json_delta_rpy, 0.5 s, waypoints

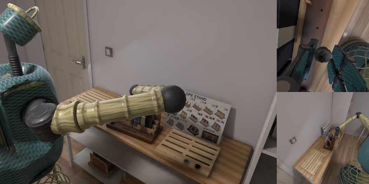R 644 -133 925, 0 0 -100, -96 -29 0, 31. Base. Camera -136 -992 1744, 61 65 -45, 74 -67 3

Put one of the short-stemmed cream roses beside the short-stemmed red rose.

{"arm": {"position": {"x": -24.6, "y": 155.6, "z": -16.8}, "rotation": {"roll": 0.4, "pitch": 0.1, "yaw": 1.5}, "grip": 0.23}}
